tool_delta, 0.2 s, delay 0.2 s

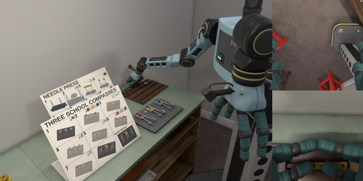R -66 793 1454, -38 87 32, 64 0 77, 0, tips 19 -7 109, 19 8 109, -19 14 109, -19 -14 109. L 209 346 387, 0 100 0, -17 0 99, 112, tips 19 66 131, 19 -66 131, -19 -66 131, -19 66 131. Base. Camera 814, -2 51 86, 100 5 0

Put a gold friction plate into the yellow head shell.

R507499485t500501500i500499498m500497499r500503499 L500501500500500500500 B500500500
